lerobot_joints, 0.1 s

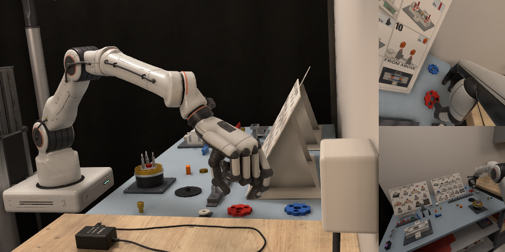R joints 30 41 64 0 44 -30, 776 -362 55, 2 0 -100, 95 -32 2, 39, tips 21 24 169, 22 108 169, 9 62 105, -14 57 94, -31 55 85. Torso joints 407. Base. Camera 941 -1378 424, -26 95 -19, 96 25 -9
{"j1.pos": 30.3, "j2.pos": 41.2, "j3.pos": 64.4, "j4.pos": 0.4, "j5.pos": 43.6, "j6.pos": -29.5, "grip.pos": 29, "thumb_x.pos": 21.0, "thumb_y.pos": 24.4, "thumb_z.pos": 168.7, "index_x.pos": 21.6, "index_y.pos": 108.2, "index_z.pos": 169.3, "middle_x.pos": 8.8, "middle_y.pos": 61.6, "middle_z.pos": 105.5, "ring_x.pos": -13.6, "ring_y.pos": 57.1, "ring_z.pos": 93.6, "little_x.pos": -30.5, "little_y.pos": 55.3, "little_z.pos": 85.0, "t1.pos": 406.8, "forward.pos": 0.0, "left.pos": 0.0, "turn_left.pos": 0.0}

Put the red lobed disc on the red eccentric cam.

{"j1.pos": 30.2, "j2.pos": 40.9, "j3.pos": 65.8, "j4.pos": 0.9, "j5.pos": 42.3, "j6.pos": -29.4, "grip.pos": 29, "thumb_x.pos": 21.1, "thumb_y.pos": 24.2, "thumb_z.pos": 168.7, "index_x.pos": 21.7, "index_y.pos": 107.9, "index_z.pos": 169.2, "middle_x.pos": 8.8, "middle_y.pos": 61.6, "middle_z.pos": 105.5, "ring_x.pos": -13.6, "ring_y.pos": 57.1, "ring_z.pos": 92.8, "little_x.pos": -30.3, "little_y.pos": 55.3, "little_z.pos": 85.1, "t1.pos": 406.7, "forward.pos": -0.1, "left.pos": -0.1, "turn_left.pos": 0.0}
